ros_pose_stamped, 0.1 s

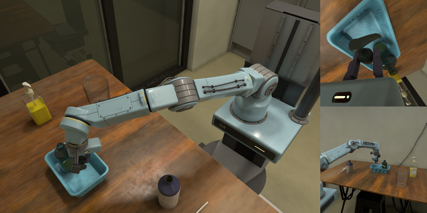R 761 -292 125, 23 -9 -97, 90 -36 24, 30. Base. Camera 902 240 863, -51 -48 -71, -69 73 0
pose: {position: {x: 0.7614, y: -0.2924, z: 0.1252}, orientation: {x: 0.823, y: 0.555, z: 0.068, w: 0.102}}
gripper: {position: 0.0297}
base: {forward: 0.0000, left: 0.0000, turn_left: 0.000}

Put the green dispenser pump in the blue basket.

pose: {position: {x: 0.7586, y: -0.2952, z: 0.1113}, orientation: {x: 0.823, y: 0.555, z: 0.068, w: 0.098}}
gripper: {position: 0.0243}
base: {forward: 0.0000, left: 0.0001, turn_left: 0.000}
